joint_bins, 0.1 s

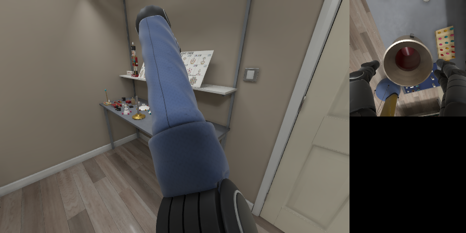R joints 147 35 103 61 65 62 -60, 461 -1038 1031, 0 0 -100, -73 -69 0, 144, tips 0 -84 177, 15 82 178, -15 82 178. Torso joints 432. Base. Head -72 22. Camera 82 -97 1285, 28 -88 -39, -95 -31 0

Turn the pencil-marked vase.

127 128 128 129 128 126 127 240 128 128 128 128 128 128 128 128 128 128 128 128 128 128 128
